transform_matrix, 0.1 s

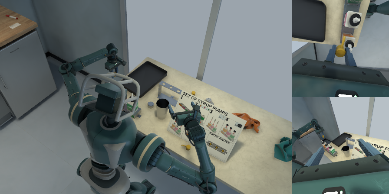R 320 -211 444, 64 73 -23, 75 -67 -3, 110. L 457 372 234, -1 0 -100, -100 10 1, 28. Base. Camera -465 -552 1420, 55 39 -74, 59 -81 1
right matrix: 0.174 0.746 0.643 0.320 0.148 -0.665 0.732 -0.211 0.974 -0.032 -0.226 0.444; gripper: 0.110
left matrix: -0.096 -0.995 -0.007 0.457 -0.995 0.096 -0.001 0.372 0.002 0.007 -1.000 0.234; gripper: 0.028
base: 0.000 0.000 0.000

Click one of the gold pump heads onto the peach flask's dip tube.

right matrix: 0.174 0.746 0.643 0.320 0.148 -0.666 0.732 -0.211 0.974 -0.032 -0.226 0.444
left matrix: -0.259 -0.966 -0.007 0.450 -0.966 0.259 0.000 0.373 0.002 0.007 -1.000 0.236; gripper: 0.019
